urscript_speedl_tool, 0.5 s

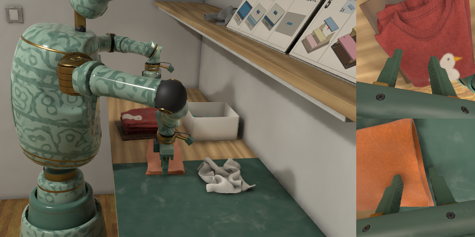R -15 670 1285, -2 99 14, 10 14 -98, 40. L -94 531 1730, 0 100 0, -32 1 -95, 40. Base. Camera 693, 2 35 94, 100 -5 0

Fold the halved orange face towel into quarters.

speedl(in_tool([0.001, 0.001, 0.007, 0.00, 0.00, 0.00]), a=5) # right
rq_move(161) # right
speedl(in_tool([0.000, 0.000, 0.000, 0.00, 0.00, 0.00]), a=5) # left
rq_move(161) # left
set_base([0.000, 0.000, 0.000])
